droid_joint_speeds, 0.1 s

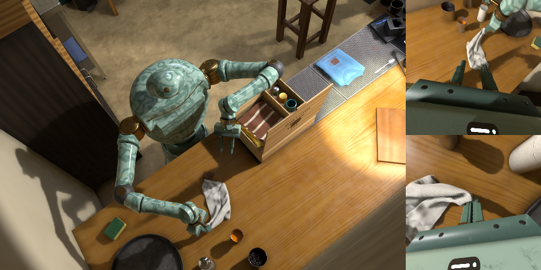R joints 106 44 -98 86 -119 85 -12, 633 -254 61, 24 6 -97, 50 -86 7, 2. L joints 121 41 -81 127 -118 75 25, 473 30 270, 46 -54 -71, -75 -66 1, 35. Torso joints 218. Base. Camera 1007 -248 1650, -43 16 -89, 60 79 -15

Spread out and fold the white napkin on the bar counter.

[-0.04, 0.02, 0.06, -0.10, 0.15, -0.01, -0.16, 1.00, -0.02, -0.71, -0.34, -0.35, -0.38, 0.33, 0.50, 0.69, 0.000, 0.000, 0.000, 0.00]
